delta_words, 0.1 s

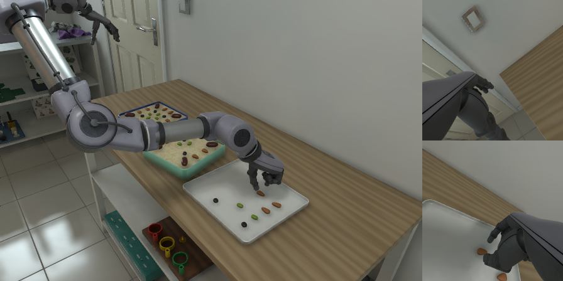R 151 569 716, 0 100 0, 93 0 36, 11, tips 15 28 124, 22 65 126, 5 43 74, -11 40 66, -27 37 59. L -486 363 1507, 0 100 0, -80 0 -60, 96, tips 15 12 123, 26 -105 124, 5 -106 125, -16 -106 122, -40 -102 103. Base. Camera 613, 0 51 86, 100 -1 0

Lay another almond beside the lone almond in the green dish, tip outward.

R down 21 away 3 ccw 2 close 1t500500500i500499500m500500499r500500500l500500500 L right 0
